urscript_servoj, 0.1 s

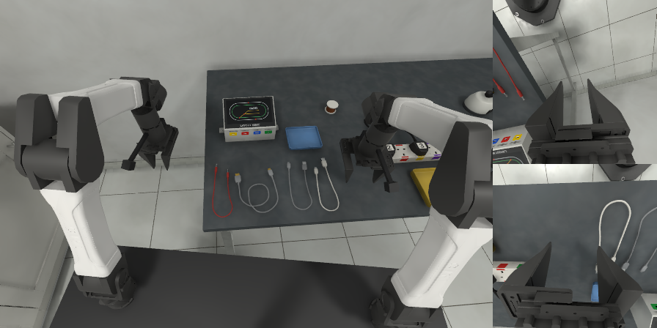R joints 2 25 95 58 93 0, 397 -300 81, 3 -5 -100, -3 100 -5, 75. L joints 1 29 91 62 89 -3, 397 297 80, -3 -1 -100, 6 100 -2, 40. Camera 24 6 693, 55 4 -84, 8 -100 0
servoj([0.0270, 0.4448, 1.6584, 1.0132, 1.6228, -0.0029]) # right
rq_move(0) # right
servoj([0.0092, 0.5004, 1.5865, 1.0872, 1.5570, -0.0524]) # left
rq_move(119) # left

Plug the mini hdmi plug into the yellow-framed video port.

servoj([0.0618, 0.5004, 1.5974, 1.0636, 1.5675, 0.0088]) # left
